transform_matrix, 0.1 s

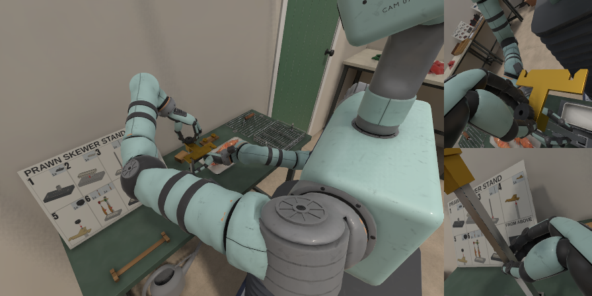R 458 -20 153, 20 93 -31, 98 -21 0, 7, tips 13 30 105, 21 50 105, 6 50 105. L 457 -14 299, -2 0 -100, 73 68 -1, 20, tips 13 -23 105, 20 -54 106, 6 -56 105. Base. Camera 38 400 727, 44 -64 -63, -83 -56 -2
right matrix: 0.063 0.977 0.204 0.458 0.303 -0.214 0.929 -0.020 0.951 0.003 -0.310 0.153; gripper: 0.007; thumb: 0.013 0.030 0.105; index: 0.021 0.050 0.105; middle: 0.006 0.050 0.105
left matrix: -0.679 0.734 -0.015 0.457 0.734 0.679 -0.004 -0.014 0.008 -0.014 -1.000 0.299; gripper: 0.020; thumb: 0.013 -0.023 0.105; index: 0.020 -0.054 0.106; middle: 0.006 -0.056 0.105
base: 0.000 0.000 0.000

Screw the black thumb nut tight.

right matrix: 0.063 0.977 0.204 0.459 0.302 -0.213 0.929 -0.020 0.951 0.003 -0.309 0.154; gripper: 0.000; thumb: 0.016 0.048 0.098; index: 0.020 0.044 0.103; middle: 0.005 0.041 0.101
left matrix: -0.570 0.821 -0.009 0.456 0.821 0.571 0.003 -0.015 0.008 -0.005 -1.000 0.299; gripper: 0.017; thumb: 0.013 -0.024 0.105; index: 0.020 -0.055 0.106; middle: 0.006 -0.057 0.105
